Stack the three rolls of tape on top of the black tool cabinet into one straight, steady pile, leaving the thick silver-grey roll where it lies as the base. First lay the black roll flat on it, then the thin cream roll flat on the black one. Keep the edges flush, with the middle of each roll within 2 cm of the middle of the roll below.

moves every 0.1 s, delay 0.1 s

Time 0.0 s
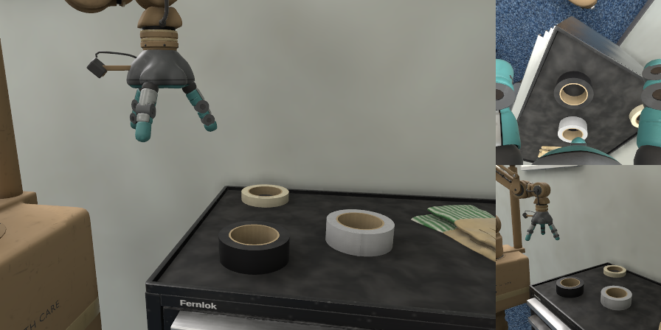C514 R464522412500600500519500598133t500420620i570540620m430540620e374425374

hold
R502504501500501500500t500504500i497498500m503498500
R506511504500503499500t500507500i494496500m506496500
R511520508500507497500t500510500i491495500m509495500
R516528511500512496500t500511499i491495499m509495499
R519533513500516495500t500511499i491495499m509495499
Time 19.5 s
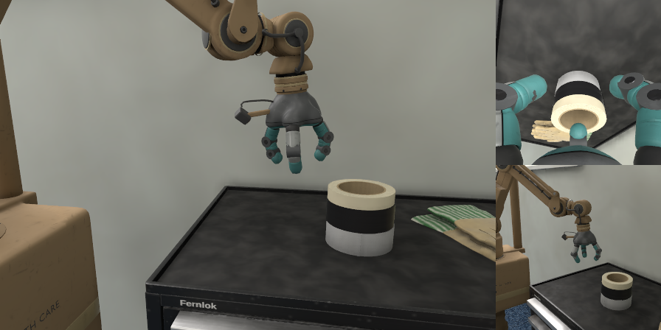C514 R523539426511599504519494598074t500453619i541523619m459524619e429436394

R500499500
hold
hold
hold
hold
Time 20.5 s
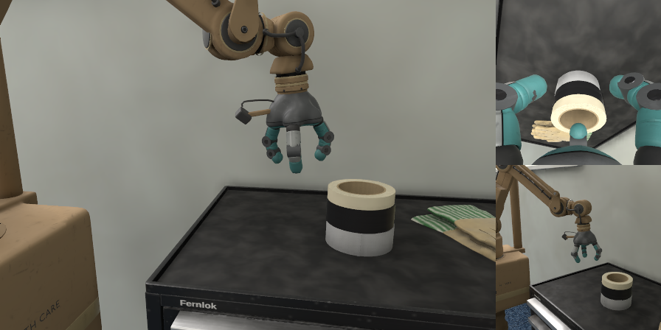C514 R523539426511599504519494598074t500453619i541523619m459524619e429436394

done
